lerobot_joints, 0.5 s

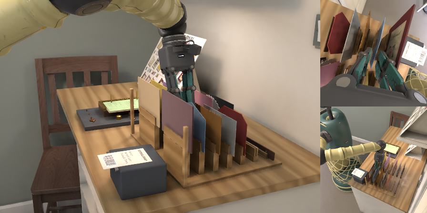R joints 119 28 67 103 102 93 144, 727 -95 169, 8 -33 -94, -97 -24 0, 22. Torso joints 517. Base. Camera 505 -993 463, 17 93 -31, 98 -18 0
{"j1.pos": 119.0, "j2.pos": 28.3, "j3.pos": 66.9, "j4.pos": 102.9, "j5.pos": 101.6, "j6.pos": 93.0, "j7.pos": 143.7, "grip.pos": 19, "t1.pos": 516.5, "forward.pos": 0.0, "left.pos": 0.0, "turn_left.pos": 0.0}

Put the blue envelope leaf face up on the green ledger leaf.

{"j1.pos": 119.0, "j2.pos": 28.3, "j3.pos": 66.9, "j4.pos": 102.9, "j5.pos": 101.7, "j6.pos": 93.0, "j7.pos": 143.6, "grip.pos": 0, "t1.pos": 516.6, "forward.pos": 0.1, "left.pos": 0.0, "turn_left.pos": 0.0}
